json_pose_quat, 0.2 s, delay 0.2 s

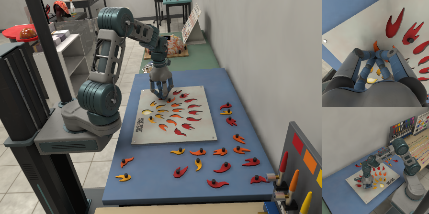R 389 243 35, 0 0 -100, 35 -94 0, 6, tips 0 -12 157, 13 0 158, 0 13 158, -12 0 157. Base. Camera 459 -831 642, -7 84 -53, 100 2 -9
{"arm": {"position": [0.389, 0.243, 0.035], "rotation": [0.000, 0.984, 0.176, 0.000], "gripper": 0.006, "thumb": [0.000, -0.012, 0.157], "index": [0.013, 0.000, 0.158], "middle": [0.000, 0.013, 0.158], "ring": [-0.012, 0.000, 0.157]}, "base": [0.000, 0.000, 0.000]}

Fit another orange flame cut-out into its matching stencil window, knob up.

{"arm": {"position": [0.390, 0.241, 0.035], "rotation": [0.001, 0.984, 0.176, -0.001], "gripper": 0.000, "thumb": [-0.001, 0.001, 0.150], "index": [-0.005, 0.001, 0.148], "middle": [-0.002, -0.007, 0.146], "ring": [0.000, 0.001, 0.151]}}
